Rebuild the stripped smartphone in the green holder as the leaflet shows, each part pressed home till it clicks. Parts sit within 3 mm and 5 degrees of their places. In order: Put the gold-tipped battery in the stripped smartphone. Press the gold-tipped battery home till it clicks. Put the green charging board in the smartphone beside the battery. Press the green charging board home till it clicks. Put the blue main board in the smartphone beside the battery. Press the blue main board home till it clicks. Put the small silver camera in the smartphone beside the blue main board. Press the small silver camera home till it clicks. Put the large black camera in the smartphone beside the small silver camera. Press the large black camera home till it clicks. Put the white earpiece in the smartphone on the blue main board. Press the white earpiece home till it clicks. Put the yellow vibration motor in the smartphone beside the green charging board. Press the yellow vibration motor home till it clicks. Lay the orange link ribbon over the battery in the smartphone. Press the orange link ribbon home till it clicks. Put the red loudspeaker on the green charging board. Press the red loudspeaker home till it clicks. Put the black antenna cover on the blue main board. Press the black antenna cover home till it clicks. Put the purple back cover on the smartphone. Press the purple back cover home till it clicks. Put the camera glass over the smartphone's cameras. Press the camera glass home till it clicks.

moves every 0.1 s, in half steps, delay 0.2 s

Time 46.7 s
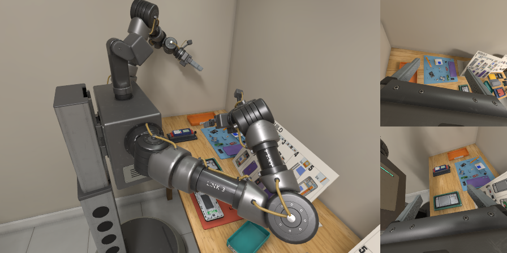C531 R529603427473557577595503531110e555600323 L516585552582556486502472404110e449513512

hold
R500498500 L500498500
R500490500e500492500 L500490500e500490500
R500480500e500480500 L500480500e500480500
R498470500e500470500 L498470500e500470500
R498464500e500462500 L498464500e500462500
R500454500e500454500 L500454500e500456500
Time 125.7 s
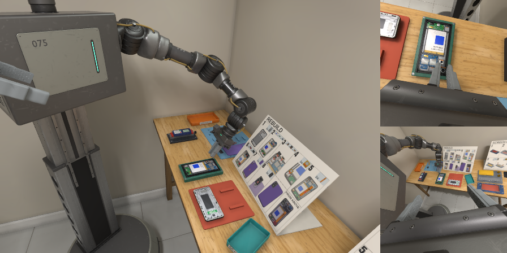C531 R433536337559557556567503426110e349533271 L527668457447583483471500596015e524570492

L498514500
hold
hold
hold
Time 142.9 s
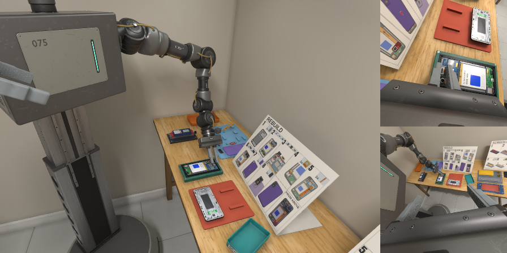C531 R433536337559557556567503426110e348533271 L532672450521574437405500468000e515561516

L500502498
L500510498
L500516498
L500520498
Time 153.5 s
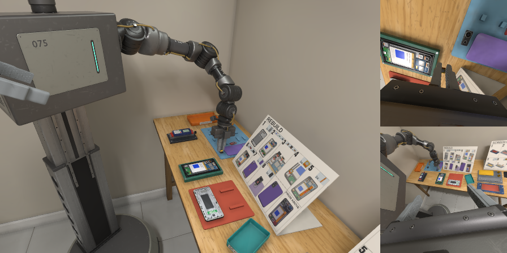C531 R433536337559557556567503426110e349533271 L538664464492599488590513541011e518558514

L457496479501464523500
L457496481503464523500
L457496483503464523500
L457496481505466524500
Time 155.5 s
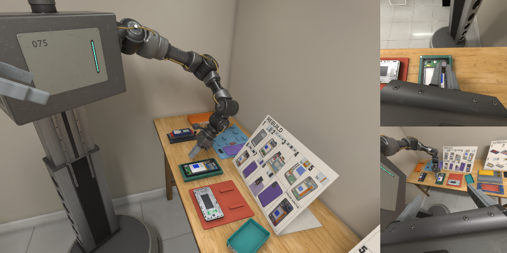C531 R433536337559557556567503426110e349533271 L500663449439576479482512598011e518571504

L479542494515482515500
L488544498507490508500
L496530499502496502500
hold
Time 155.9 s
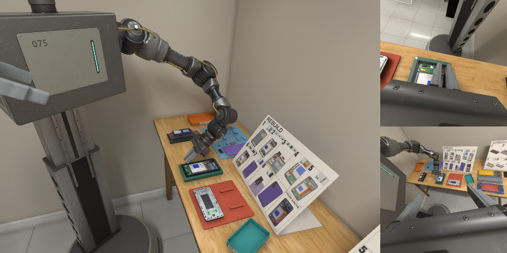C531 R433536337559557556567503426110e349533271 L496670447433571478469500595011e516578499

hold
hold
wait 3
L500506500
L498512500500500498500
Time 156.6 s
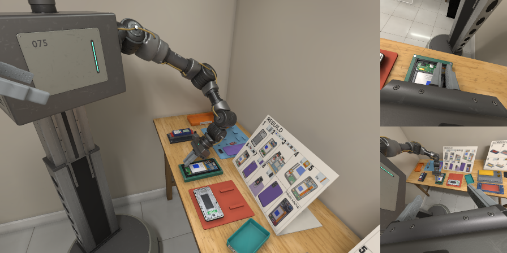C531 R433536337559557557567503426110e349533271 L496672447433571478469500595011e516579499

L498510500
L500506500500502498507
hold
L500500498500500500500
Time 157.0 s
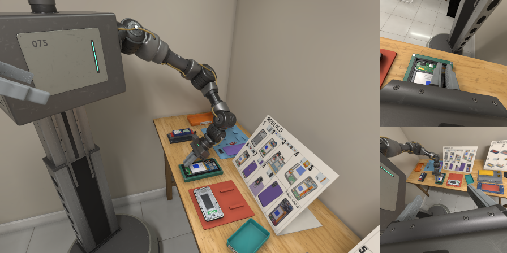C531 R433536337559557556567503426110e349533271 L495673447434572478469500595011e516580498

hold
hold
L500494500500500502500
L498488502499500504500
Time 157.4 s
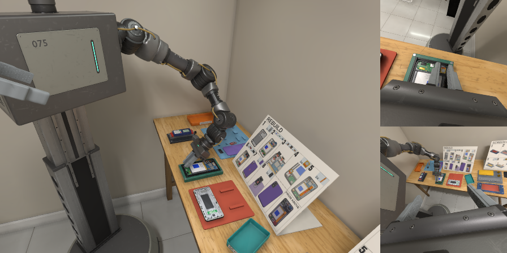C531 R433536337559557556567503426110e349533271 L496673447434572478469500595018e516580498

hold
L500494500
hold
L500500500
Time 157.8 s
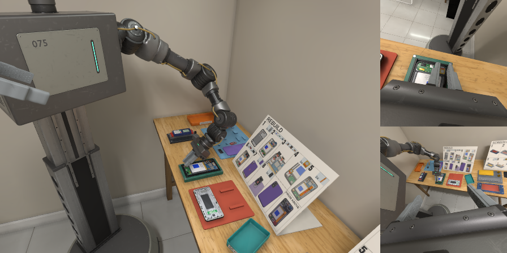C531 R433536337559557557567503426110e349533271 L495672447432570478469500595018e516579498

hold
hold
L500500500500500500482
hold
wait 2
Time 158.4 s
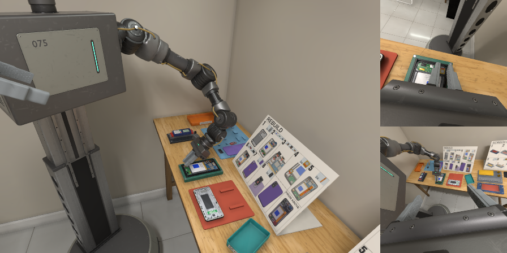C531 R433536337559557556567503426110e349533271 L495672447432570478469500595003e516579498

hold
L500504500500494500500
L500508500500488500500
L500506500500490500500
hold
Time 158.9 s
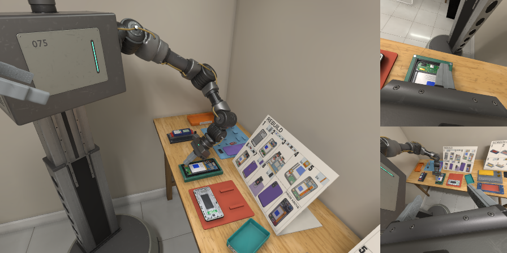C531 R433536337559557557567503426110e349533271 L495672447433570476467500594000e515580499

L500502500500506500500
L500502502500512500500
hold
L500502500
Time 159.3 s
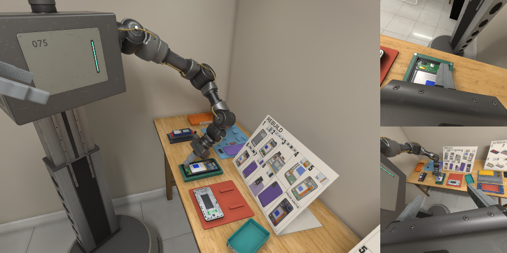C531 R433536338559557556567503426110e349533271 L495673447433570476466500594000e516580498

L496512499
L494520499
L496522501
L500518502
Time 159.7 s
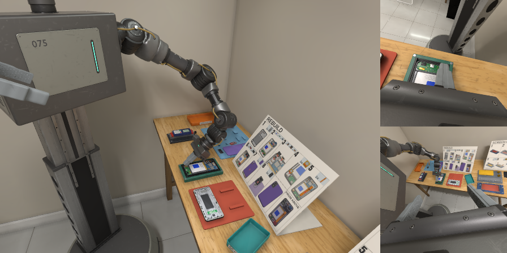C531 R433536337559557557567503426110e349533271 L495673447432570477469500595000e516581497

L502510502
L504502503
L503492505
L502488502
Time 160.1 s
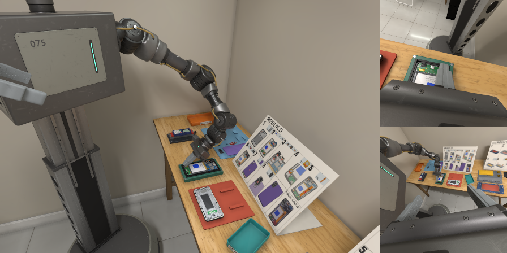C531 R432536337559557557567503426110e348533271 L495673447432570477469500595000e516581497

L500494500
L498506500
L500510500
hold
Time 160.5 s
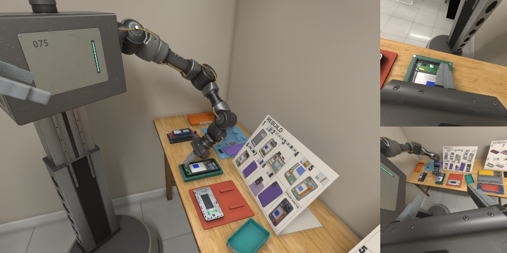C531 R433536337559557556567503426110e349533271 L495672447432570478469500595000e516580498

hold
hold
hold
L498482500
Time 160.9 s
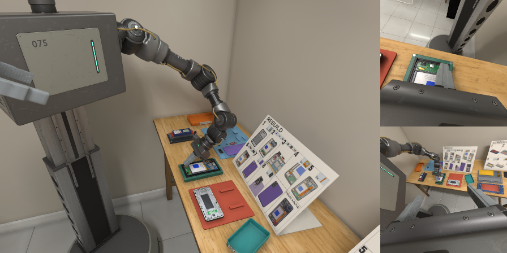C531 R433536337559557556567503426110e349533271 L495673447432570478469500595000e516580497

L500460500500502498524
L507444508497508493500e512458531
L512444519494514489500e513450533
L520460533491522484500
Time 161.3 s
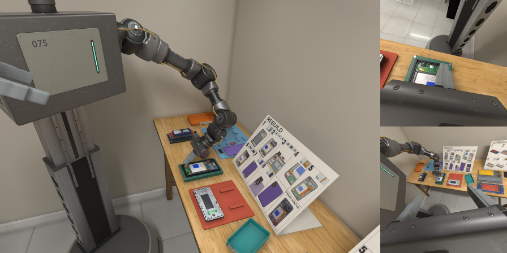C531 R433536337559557557567503426110e349533271 L495668447433571478469500595006e517576501

L526478540488526479500
L529492545488530477500
L531496547489532475500
L533498548489534475500
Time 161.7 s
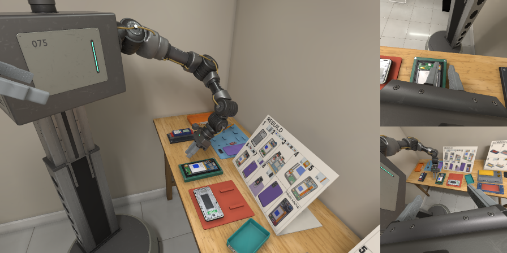C531 R433536337559557557567503426110e349533271 L499661454439577483484509598024e518568507

L531498547490534478500
L533498550492536478500
L535500550494536478500
L535502550494536478500
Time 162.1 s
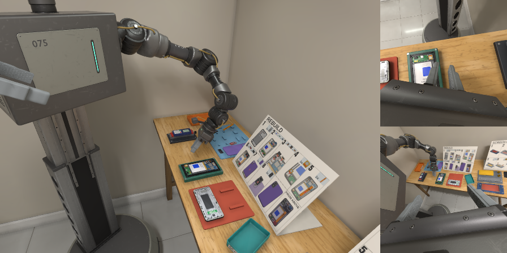C531 R433536337559557557567503426110e349533271 L506661463449586490509517598024e518563512

L534502552494538478500
L536502554496538479500
L538504555498538481500
L538504555500538482500
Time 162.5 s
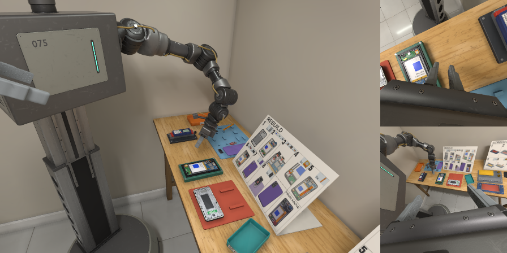C531 R433536337559557557567503426110e349533271 L512661473461592498536517592024e517559516

L538504555502538482500
L538504555501540484500
L538504555501540484500
L540504555503540484500
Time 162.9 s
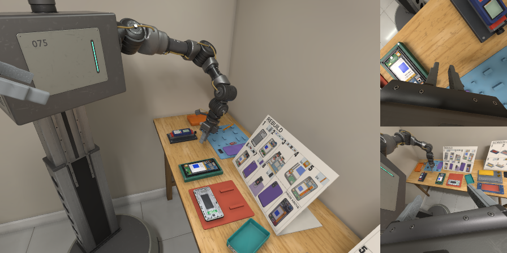C531 R433536337559557557567503426110e349533271 L520662484473596507560511579024e515556519

L537504557505540485500
L539504557507538487500
L539502557507540487500
L542498556509540488500
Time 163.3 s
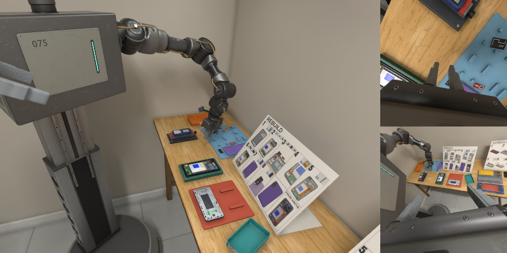C531 R433536337559557556567503426110e349533271 L527663495485598515580503560024e514553523

L539496557511540488500
L540496555511540488500
L537496557512540490500
L538494555512540490500
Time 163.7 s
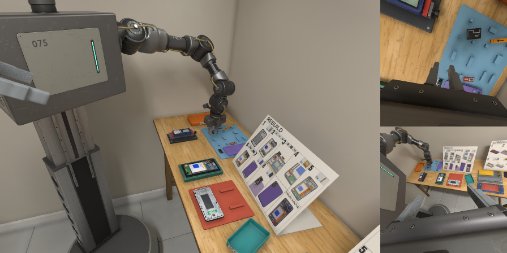C531 R433536337559557557567503426110e349533271 L535663506498597523593493536024e512551525

L540494555514540493500
L540494555514540493500
L538496555516540493500
L536498554518538493500
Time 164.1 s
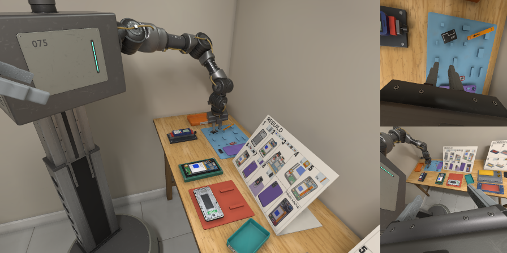C531 R433536337559557557567503426110e349533271 L542662517510595530599486509024e511548528

L536498552518538493500
L536498552520538494500
L536498552520538494500
L535498550521536496500
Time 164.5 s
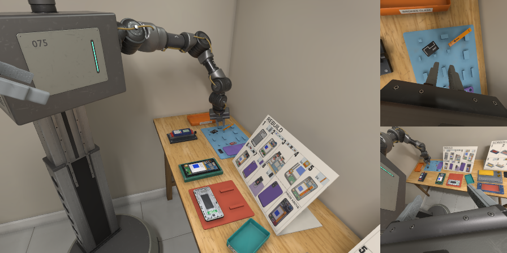C531 R433536337559557557567503426110e349533271 L550661527523590536597483482024e509547530

L535498548523536497500
L533502548523536497500
L533502548523536497500
L533502548525534497500
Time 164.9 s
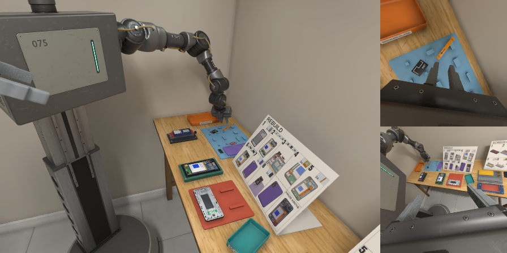C531 R433536337559557556567503426110e349533271 L556661537535584542589486456024e508548531

L531506545527534499500e504514493
L528522543525532499500e505526487
L527536538521530498500e506540481
L517548526515520499500
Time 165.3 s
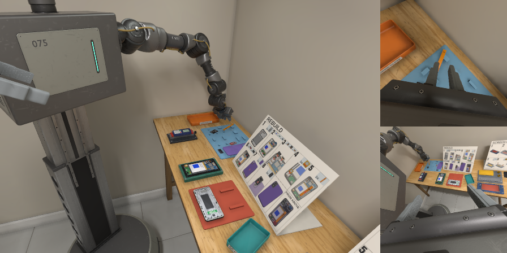C531 R433536337559557556567503426110e349533271 L563662546546576546576494435024e509551529

L510546512508510500500
L502532502
hold
hold
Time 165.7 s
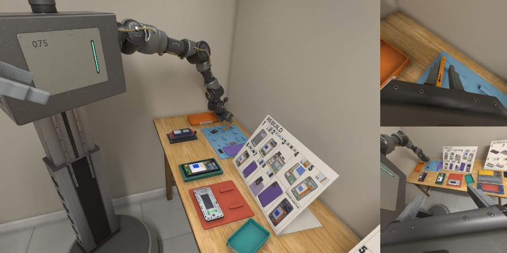C531 R433536337559557556567503426110e349533271 L566671551551572547567500426024e509560525

hold
hold
hold
hold
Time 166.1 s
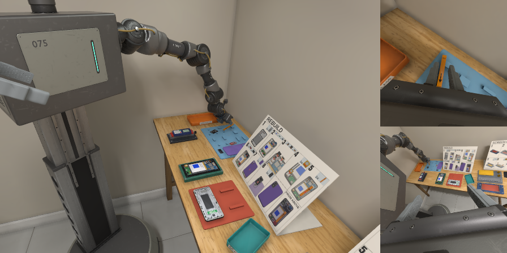C531 R433536337559557556567503426110e349533271 L566671551551572547567500426024e509560525

L500506500506500493500
L500514500511498488500
L500520500511498488500
L500522500508500491500
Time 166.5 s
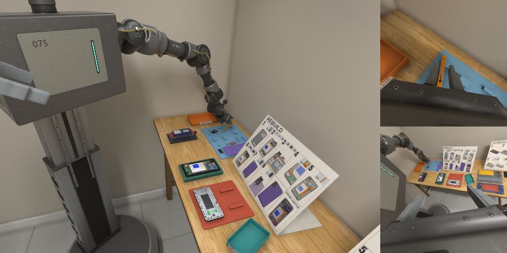C531 R433536337559557556567503426110e349533271 L566672551554568550568500426024e509562524

L500522500503500495500
L498520500
L500512500
hold
